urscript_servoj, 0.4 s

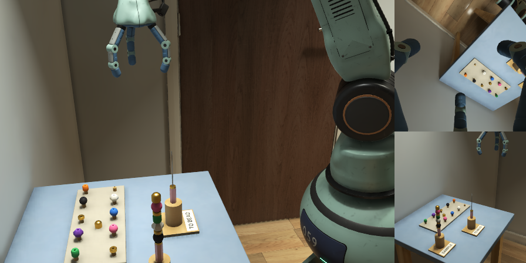R joints 45 9 89 7 74 -136, 335 -315 248, -1 -1 -100, 1 100 -1, 107, tips 0 -64 147, 52 30 147, -52 30 147. Torso joints 165. Camera 515 535 434, -33 -87 -38, -93 36 0
servoj([0.7846, 0.1520, 1.5552, 0.1257, 1.2955, -2.3706])
rq_move(63)
set_thumb([0.000, -0.064, 0.147])
set_index([0.052, 0.030, 0.147])
set_middle([-0.052, 0.030, 0.147])
set_torso([0.165])

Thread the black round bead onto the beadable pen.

servoj([0.5872, 0.1903, 1.5731, 0.1081, 1.2120, -2.1600])
rq_move(117)
set_thumb([0.000, -0.052, 0.146])
set_index([0.036, 0.021, 0.147])
set_middle([-0.036, 0.021, 0.147])
